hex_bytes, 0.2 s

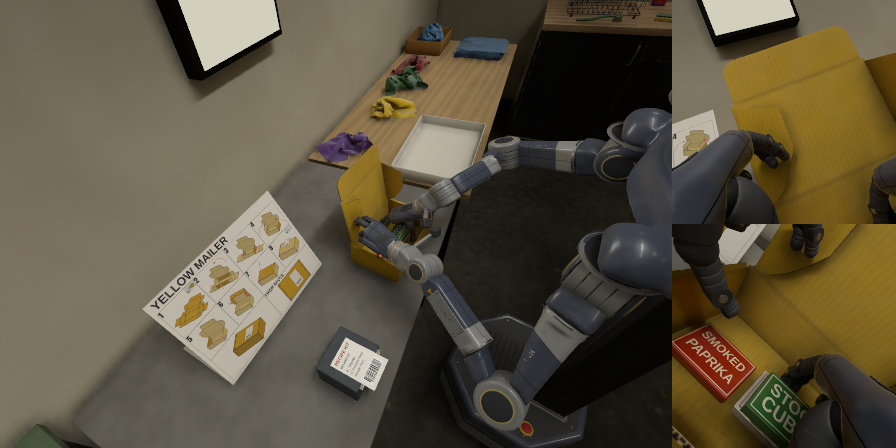R 144 817 704, -3 100 -2, -92 -2 40, 83, tips 15 -2 124, 24 96 126, 6 96 125, -10 40 66, -22 39 59. L 47 720 635, -26 73 64, 65 62 -45, 83, tips 15 3 124, 26 -95 126, 6 -95 125, -10 -41 66, -21 -39 60. Base. Camera 834, -6 72 69, 100 8 0

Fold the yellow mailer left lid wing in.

80080080080080080018E8008008008008008007F680C7F58008008008008008007FD7E48108008008001E58008008007EC7FC801800800800800800800800800800800800800
